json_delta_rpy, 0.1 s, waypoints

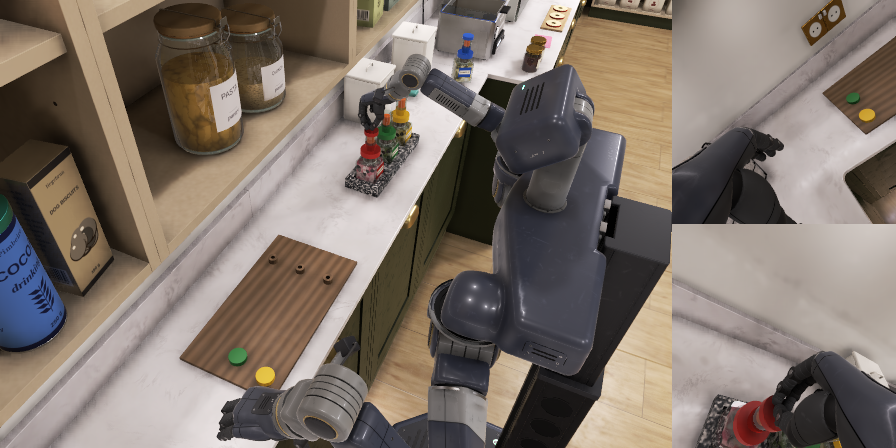R 525 -461 206, 3 0 -100, 95 -32 2, 0, tips 16 44 121, 23 55 123, 6 55 122, -10 40 63, -21 39 57. L 295 459 258, 0 0 -100, -100 0 0, 96, tips 15 12 123, 21 -106 124, 4 -106 125, -13 -107 122, -28 -104 102. Base. Camera 38 760 1047, 32 -66 -68, -90 -44 0

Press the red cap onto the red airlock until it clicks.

{"right": {"position": {"x": 0.0, "y": 0.0, "z": 20.0}, "rotation": {"roll": 0.9, "pitch": 1.9, "yaw": 0.0}, "grip": 0.22, "thumb": {"thumb_x": -1.1, "thumb_y": -16.6, "thumb_z": 4.2}, "index": {"index_x": 0.8, "index_y": 11.5, "index_z": 3.1}, "middle": {"middle_x": -0.1, "middle_y": 11.2, "middle_z": 3.4}, "ring": {"ring_x": 0.0, "ring_y": 0.0, "ring_z": 2.1}, "little": {"little_x": 0.0, "little_y": 0.0, "little_z": 2.1}}, "left": {"position": {"x": 3.6, "y": -2.7, "z": 0.0}, "rotation": {"roll": 0.1, "pitch": 0.1, "yaw": 0.0}}, "base": {"forward": 0.1, "left": -0.1, "turn_left": -0.1}}
